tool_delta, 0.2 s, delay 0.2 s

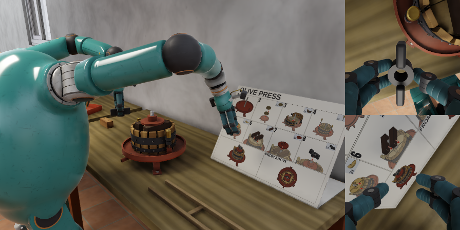R 210 364 1003, 38 91 15, -27 26 -93, 37, tips 0 -28 145, 12 26 147, -12 27 147. L -235 352 1206, 0 100 0, 21 0 -98, 23, tips 0 20 145, 12 -21 146, -12 -19 146. Base. Camera 1338, -1 30 95, 100 3 0

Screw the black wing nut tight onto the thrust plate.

R500500500500500500501t500501500i500499500 L553540457500501466485t500470485i500527489m500522491
